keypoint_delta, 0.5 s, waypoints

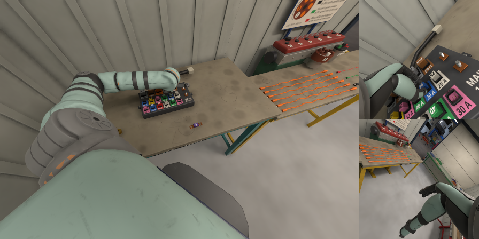R 580 198 -67, 0 100 0, 87 0 50, 81, tips 13 -10 103, 18 89 104, 3 90 105. L -69 493 494, 0 100 0, 30 0 -95, 3, tips 13 -29 104, 13 -53 106, 6 -38 52. Base. Camera 556, -3 84 54, 100 3 0

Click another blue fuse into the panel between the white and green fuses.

R500500500 L500500500503501490497501509t500508501i499495500m500502507 B500500500
